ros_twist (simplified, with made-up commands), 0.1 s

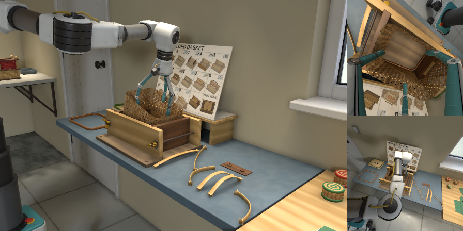R 484 -517 168, 3 25 -97, 11 96 25, 134, tips 0 -73 200, 64 37 199, -64 37 199. Base. Camera -347 -1384 483, 70 65 -28, 68 -73 0

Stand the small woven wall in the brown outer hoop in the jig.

twist: {linear: {x: -0.001, y: 0.000, z: -0.005}, angular: {x: 0.00, y: 0.00, z: 0.00}}
gripper: {position: 0.135}
thumb: {thumb_x: 0.000, thumb_y: 0.000, thumb_z: 0.000}
index: {index_x: 0.000, index_y: 0.000, index_z: 0.000}
middle: {middle_x: 0.000, middle_y: 0.000, middle_z: 0.000}
cmd_vel: {linear: {x: 0.000, y: 0.000}, angular: {z: 0.00}}
